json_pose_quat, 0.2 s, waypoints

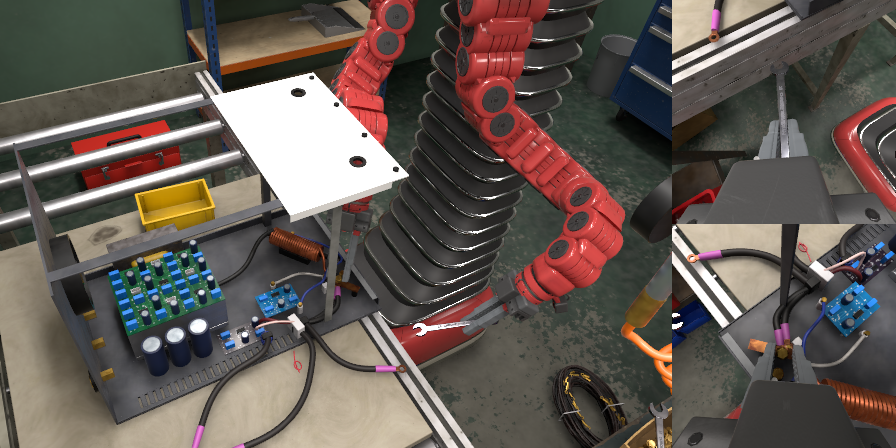R 475 286 65, 35 37 -86, 72 -70 0, 21. L 290 480 23, 53 -26 -81, -43 -90 0, 9. Camera 856 863 916, -37 -59 -72, -87 48 6
{"right": {"position": [0.475, 0.286, 0.065], "rotation": [0.104, -0.889, -0.374, -0.242], "gripper": 0.021}, "left": {"position": [0.290, 0.480, 0.023], "rotation": [0.070, 0.927, -0.209, 0.302], "gripper": 0.009}}

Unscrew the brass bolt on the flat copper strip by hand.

{"right": {"position": [0.474, 0.286, 0.065], "rotation": [0.079, -0.923, -0.283, -0.250]}, "left": {"position": [0.291, 0.480, 0.022], "rotation": [0.070, 0.927, -0.209, 0.303], "gripper": 0.000}}
